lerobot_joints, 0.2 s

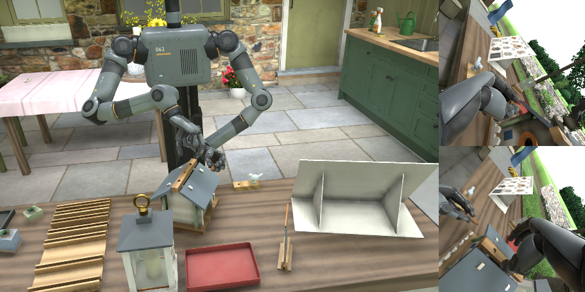R joints 34 33 -48 118 31 -72 -3, 536 5 1065, 31 -15 -94, 41 91 -1, 44, tips 17 16 124, 26 77 124, 6 77 125, -13 40 67. L joints 26 34 -95 92 -49 -103 -135, 454 96 952, 96 -27 2, -27 -94 20, 2, tips 16 -37 123, 24 -56 125, 6 -55 124, -13 -42 57. Torso joints 795. Base. Camera 1574 -22 1640, -87 11 -47, 15 99 -3
{"right_j1.pos": 34.4, "right_j2.pos": 32.6, "right_j3.pos": -47.6, "right_j4.pos": 118.1, "right_j5.pos": 31.3, "right_j6.pos": -72.5, "right_j7.pos": -3.1, "right_grip.pos": 46, "right_thumb_x.pos": 17.2, "right_thumb_y.pos": 16.5, "right_thumb_z.pos": 123.7, "right_index_x.pos": 26.3, "right_index_y.pos": 77.2, "right_index_z.pos": 124.4, "right_middle_x.pos": 5.6, "right_middle_y.pos": 76.7, "right_middle_z.pos": 124.7, "right_ring_x.pos": -13.1, "right_ring_y.pos": 40.2, "right_ring_z.pos": 66.6, "left_j1.pos": 25.8, "left_j2.pos": 33.9, "left_j3.pos": -95.3, "left_j4.pos": 92.4, "left_j5.pos": -48.7, "left_j6.pos": -102.5, "left_j7.pos": -135.2, "left_grip.pos": 2, "left_thumb_x.pos": 16.5, "left_thumb_y.pos": -37.2, "left_thumb_z.pos": 123.3, "left_index_x.pos": 24.3, "left_index_y.pos": -55.9, "left_index_z.pos": 124.8, "left_middle_x.pos": 5.6, "left_middle_y.pos": -55.3, "left_middle_z.pos": 124.4, "left_ring_x.pos": -13.5, "left_ring_y.pos": -42.3, "left_ring_z.pos": 56.8, "t1.pos": 794.8, "forward.pos": 0.0, "left.pos": 0.0, "turn_left.pos": 0.0}

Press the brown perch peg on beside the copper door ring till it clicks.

{"right_j1.pos": 34.4, "right_j2.pos": 32.6, "right_j3.pos": -47.7, "right_j4.pos": 118.1, "right_j5.pos": 31.3, "right_j6.pos": -72.4, "right_j7.pos": -3.0, "right_grip.pos": 46, "right_thumb_x.pos": 17.3, "right_thumb_y.pos": 16.2, "right_thumb_z.pos": 123.7, "right_index_x.pos": 26.2, "right_index_y.pos": 77.2, "right_index_z.pos": 124.4, "right_middle_x.pos": 5.6, "right_middle_y.pos": 76.6, "right_middle_z.pos": 124.7, "right_ring_x.pos": -13.1, "right_ring_y.pos": 40.2, "right_ring_z.pos": 67.0, "left_j1.pos": 28.0, "left_j2.pos": 26.4, "left_j3.pos": -99.3, "left_j4.pos": 79.0, "left_j5.pos": -50.9, "left_j6.pos": -99.3, "left_j7.pos": -136.9, "left_grip.pos": 0, "left_thumb_x.pos": 19.8, "left_thumb_y.pos": -61.9, "left_thumb_z.pos": 112.9, "left_index_x.pos": 23.3, "left_index_y.pos": -41.2, "left_index_z.pos": 118.9, "left_middle_x.pos": 5.6, "left_middle_y.pos": -43.5, "left_middle_z.pos": 118.4, "left_ring_x.pos": -13.3, "left_ring_y.pos": -41.5, "left_ring_z.pos": 57.3, "t1.pos": 794.8, "forward.pos": 0.0, "left.pos": 0.0, "turn_left.pos": 0.0}
